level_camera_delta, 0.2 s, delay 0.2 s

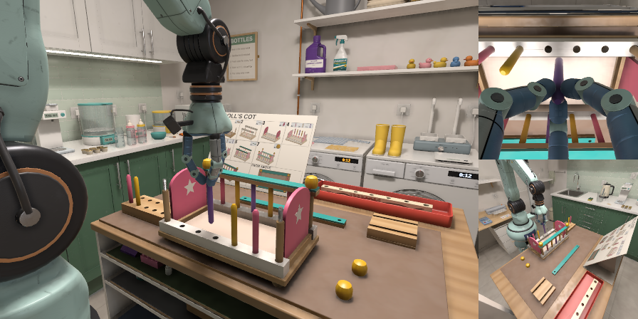R -63 168 528, -1 100 1, -45 -1 90, 7, tips 0 -12 147, 10 6 147, -11 6 146. Base. Camera 354, 0 24 97, 100 1 0

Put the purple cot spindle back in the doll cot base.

R510512489500500499493t500507497i491494495m508496496 B500500500
